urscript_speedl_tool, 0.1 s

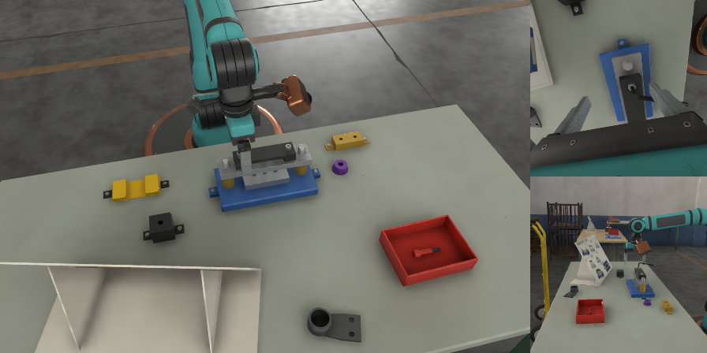R -70 659 678, 0 100 0, -24 1 97, 100. Base. Camera 810, -2 74 67, 100 3 0

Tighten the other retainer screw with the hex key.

speedl(in_tool([-0.018, -0.152, 0.004, 0.00, 0.03, 0.49]), a=5)
rq_move(14)
set_base([0.000, 0.000, 0.00])
